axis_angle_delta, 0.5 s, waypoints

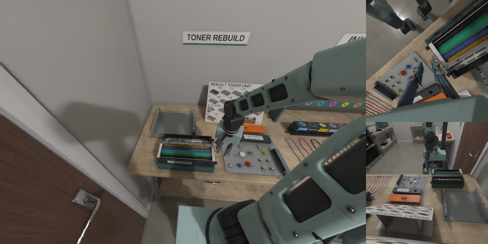R 351 -30 1024, 4 -6 -100, 38 92 -4, 26. Base. Camera 1 142 1560, 71 6 -70, 8 -100 0

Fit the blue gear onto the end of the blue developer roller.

position: -0.1 -6.6 -3.6; rotation: -0.16 -0.13 -0.98 36.0
base: 0.0 0.0 0.0
